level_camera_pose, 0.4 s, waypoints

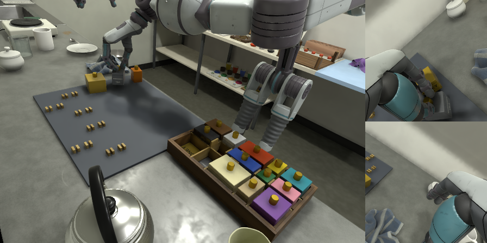R -342 177 1085, 0 100 0, -76 0 -64, 119, tips 21 -14 152, 30 130 154, 6 130 155. L -210 343 845, -1 100 -1, 91 1 42, 7, tips 22 -42 153, 33 -71 155, 9 -69 154. Base. Camera 1339, 6 56 82, 99 -10 0
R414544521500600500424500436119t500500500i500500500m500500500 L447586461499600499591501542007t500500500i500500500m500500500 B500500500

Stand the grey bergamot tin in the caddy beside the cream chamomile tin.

R415544521 L451571457499600499592501539000t500492498i500504499m500503499
